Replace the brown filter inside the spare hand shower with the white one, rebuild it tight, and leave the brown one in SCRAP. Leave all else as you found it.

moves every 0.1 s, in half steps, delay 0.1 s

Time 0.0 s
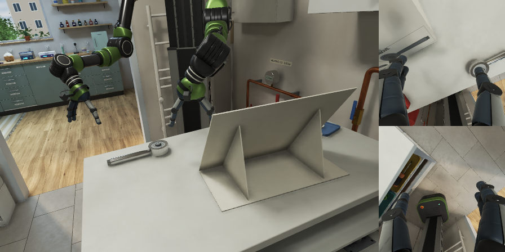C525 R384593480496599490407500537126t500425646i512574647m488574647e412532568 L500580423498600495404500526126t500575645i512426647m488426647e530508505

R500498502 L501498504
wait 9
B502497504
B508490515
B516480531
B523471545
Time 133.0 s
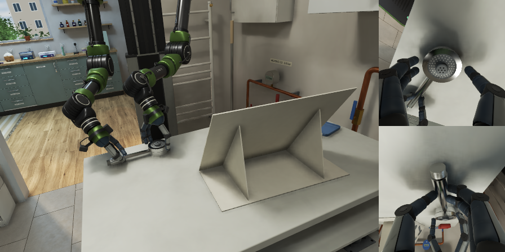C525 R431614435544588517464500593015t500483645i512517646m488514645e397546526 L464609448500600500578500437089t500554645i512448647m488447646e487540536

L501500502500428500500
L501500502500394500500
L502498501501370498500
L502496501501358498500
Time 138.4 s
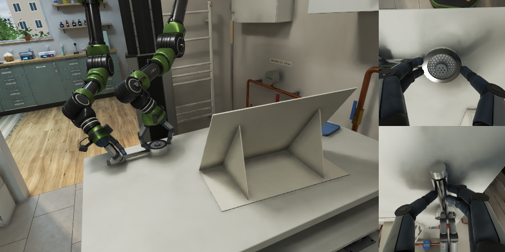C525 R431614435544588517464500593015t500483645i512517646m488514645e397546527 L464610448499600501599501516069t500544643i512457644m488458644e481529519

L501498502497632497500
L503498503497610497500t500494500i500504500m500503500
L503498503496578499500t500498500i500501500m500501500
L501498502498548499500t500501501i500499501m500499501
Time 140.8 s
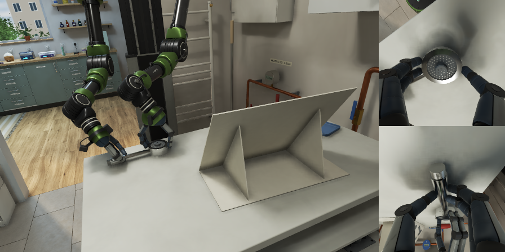C525 R431614435544588517464500593015t500483645i512517646m488514645e397546526 L464611448499600500597500478071t500545642i512456643m488457643e484536528

Lt500493500i500506500m500505500
Lt500487497i500511498m500510498
Lt500481496i500514498m500513498
Lt500482497
Lt500484498
Lt500485498m500512499
Li500513499
Lm500511499
Lt500486498i500512499
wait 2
L499498502500522500500
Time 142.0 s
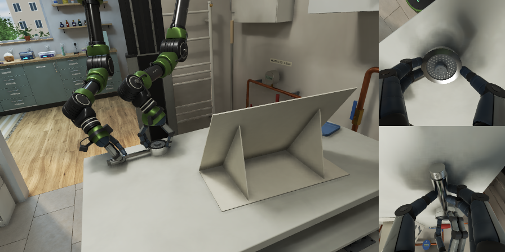C525 R431614435544588517463500593015t500483645i512517646m488514645e397546526 L464611448499600500597501477068t500543642i512457644m488458643e484536528

L499498502500544500500
L499498502500562500500
L501498502498568499500
L501498502498560499500
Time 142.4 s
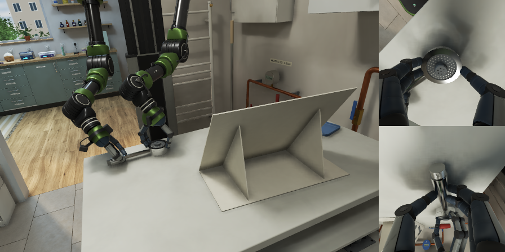C525 R431614435544588517463500593015t500483645i512517646m488514645e397546526 L464611448499600500592501460068t500543642i512457644m488458644e485537531

L501498502498548499500
L501498502498540499500
L501498502500536500500
L501498502500534500500
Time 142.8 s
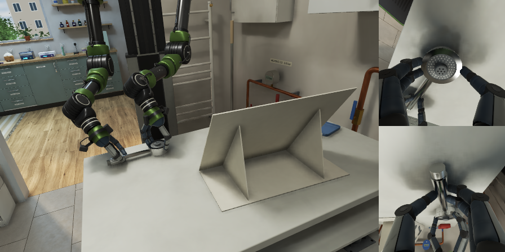C525 R431614435544588517463500593015t500483645i512517646m488514645e397546526 L463611448500600500576500435068t500543642i512457644m488458644e488540536

L501498502500534500500
L501498502498532499500
L501498502498532499500
L501498502498532499500
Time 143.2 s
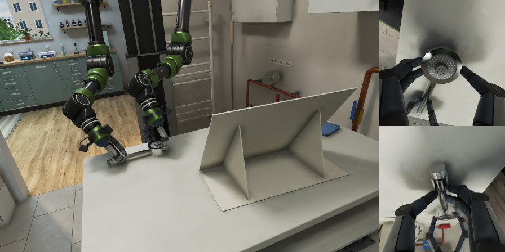C525 R431614435544588517464500593015t500483645i512517646m488514645e397546526 L463611448500600500562500422068t500543642i512457644m488458644e489541539

L502498501500534500500
L502498501499534502500
L501498502499534502500
R501498502 L501498502500498500500
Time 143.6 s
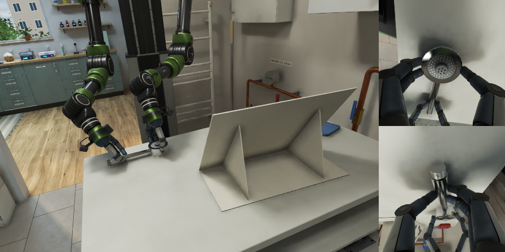C525 R431614435544588517464500593015t500483645i512517646m488514645e397546526 L463611447500600500547500412067t500543642i512457644m488459644e491542541

hold
hold
hold
hold
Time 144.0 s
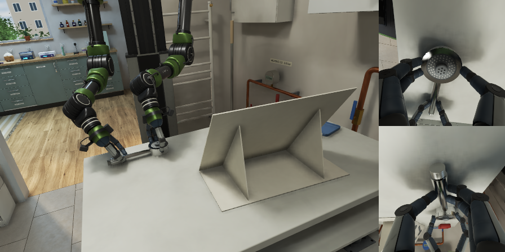C525 R431614435544588517464500593015t500483645i512517646m488513645e397546527 L463611448500600500547500412068t500543642i512457644m488458644e491542541

L500498500500512500500
L502498501498522499500
Rt500517493m500488495 L502498501498522499500
Rt500512496i500486494m500493497 L501498502
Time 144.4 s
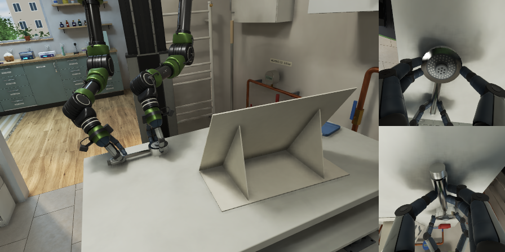C525 R431614435544588517464500593015t500483645i512517646m488513645e397546527 L463611447500600500541500409067t500543642i512457644m488459644e491543542

Rm500492497
Rt500514495i500484493m500491496
Rt500516493i500482492m500489495
Rt500517493i500481492m500488495
L501498504500504500500
Rt500517493m500487495 L501498504500508500500
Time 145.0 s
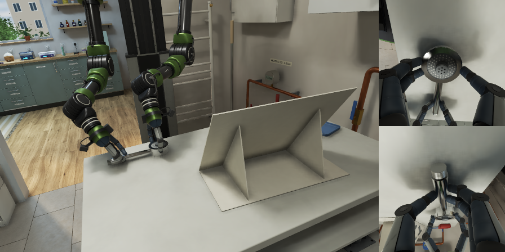C525 R431614435544588517464500593015t500483645i512517646m488514645e397546527 L463611447500600500538500407067t500543642i512457644m488459644e492543542

L501498504500510500500
hold
hold
hold
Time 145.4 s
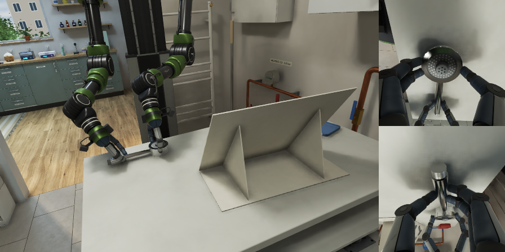C525 R431614435544588517464500593015t500483645i512518646m488514645e397546527 L463611447500600500535500406067t500543642i512457644m488460644e492543543

hold
L501500502500506500500
L501500502500510500500
hold
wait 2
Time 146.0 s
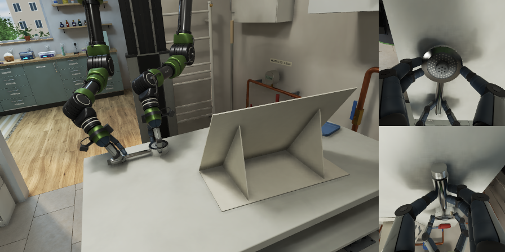C525 R431614435544588517464500593015t500483645i512518646m488514645e397546527 L463611447500600500533500405067t500543642i512457644m488460644e492543543

L503498505t500486499m500508499
Li500513498
hold
Rt500509497i500490496m500494498 Lt500493499i500506499m500504499
Rt500501500i500499500m500499500 Lt500499500i500499500m500499500
Rt500498500i500501500m500501500 Lt500501502i500498502m500498502
Rt500497500i500502500m500503500 Lt500502503i500497503m500497503
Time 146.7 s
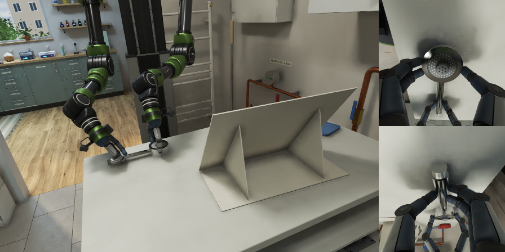C525 R431614435544588517464500593017t500483645i512519647m488515645e397546527 L463611447500600500532500405070t500545643i512456644m488459644e492543543

Rt500496500i500503500m500504500 Lt500503503i500496503m500497503
Rt500492500i500508499m500509500 Lt500507501i500493501m500493501
Rt500492500i500507500m500510501 Lt500507500m500492500
Rt500494500m500508501 Lt500504500
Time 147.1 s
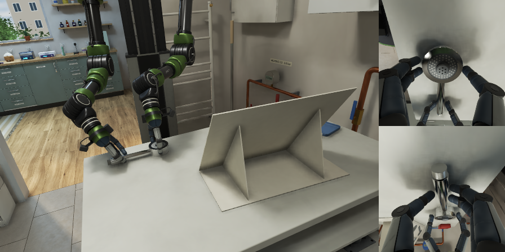C525 R431614435544588517464500593030t500476645i512524646m488521645e397546527 L463611447500600500531500405081t500550645i512450647m488453647e492543543

Rm500505501 Lm500496500
Rt500498500
R496490501 L501494502498500501500
R490478497 L501486502491500504500
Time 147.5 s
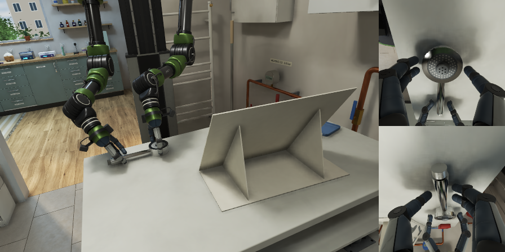C525 R431614435544588517464500593039t500471645i512527647m488527647e397546527 L463611447500600500531500405088t500553645i512448646m488448646e492543543

R478456498t500492500i500509500m500509500 L504472509481500507500t500506500i500494500m500494500
R465432500498500499500 L509456521470500510500
R451412511494500498500i500507500 L512444537463500512500m500495500
R440402527488500497500 L516440548459500513500
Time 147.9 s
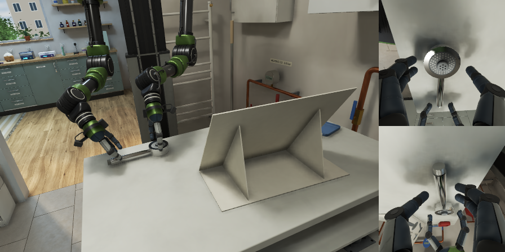C525 R427607434544588516464501593052t500465645i512534647m488534647e397546527 L464606449496599489531491405097t500558646i512443647m488443647e495545549

R440408537485500494500 L519440557458500515500
R450426538485500494500 L521440564458500515500
R465450528 L522446560463500514500
R481472515 L517456549470500512500
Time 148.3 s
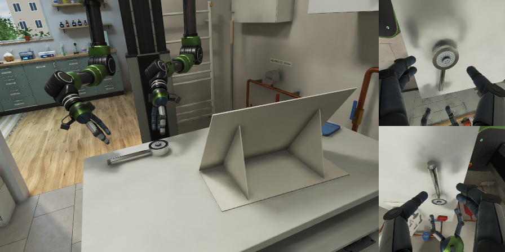C525 R418592440547588509464510593055t500463645i512536647m488536646e396548537 L467596458487593465533470410099t500559646i512442647m488442647e505548572

R492488506498498499500 L514470533479500507500
L507484519
hold
L499496504498500501500
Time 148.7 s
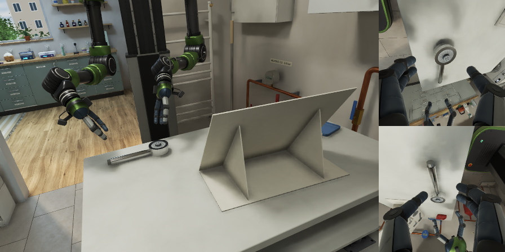C525 R417591440547588508464511592055t500463645i512536647m488536646e396548537 L469592462485589457534463413099t500559646i512442647m488442647e509547579

L499498504
hold
hold
hold
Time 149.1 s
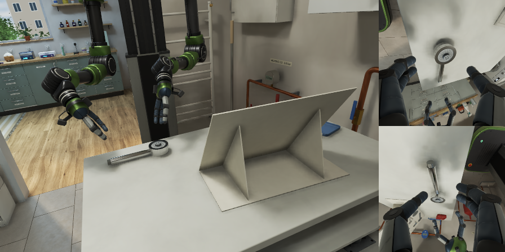C525 R416591440547588508463511592055t500463645i512536647m488536646e396548537 L468592462484589456534463414099t500559646i512442647m488442647e509547579

hold
hold
hold
hold
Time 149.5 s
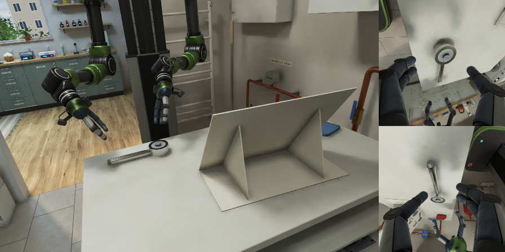C525 R417591440547588508463511592055t500463645i512536647m488536646e396548537 L468592462484589456534463414099t500559646i512442647m488442647e509547579

hold
hold
hold
hold
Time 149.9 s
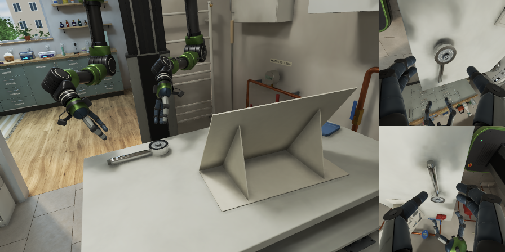C525 R416591440547588508463511592055t500463645i512536647m488536646e396548537 L468592462484589456534463414099t500559646i512442647m488442647e509547579

done
